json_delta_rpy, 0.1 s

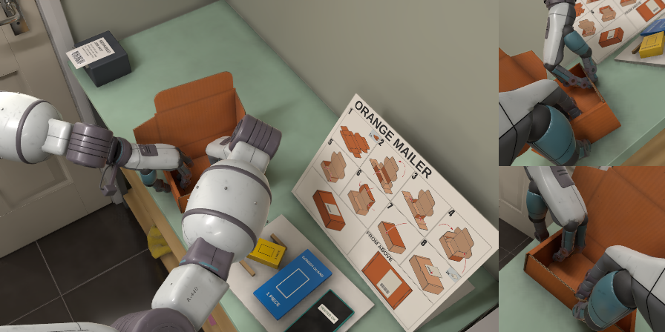R 753 -162 848, -4 -14 -99, 25 96 -14, 0, tips 23 47 153, 30 65 154, 6 63 152. L 666 -56 828, 13 -5 -99, -91 39 -14, 19, tips 22 -45 151, 30 -84 155, 6 -84 155. Base. Camera 259 -704 1932, 42 40 -81, 69 -73 0

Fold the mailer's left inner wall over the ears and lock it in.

{"left": {"position": {"x": -0.9, "y": 0.5, "z": 0.0}, "rotation": {"roll": 0.0, "pitch": -0.4, "yaw": 0.0}, "grip": 0.00, "thumb": {"thumb_x": 0.1, "thumb_y": -1.5, "thumb_z": 0.0}, "middle": {"middle_x": 0.0, "middle_y": 0.8, "middle_z": -0.9}}}
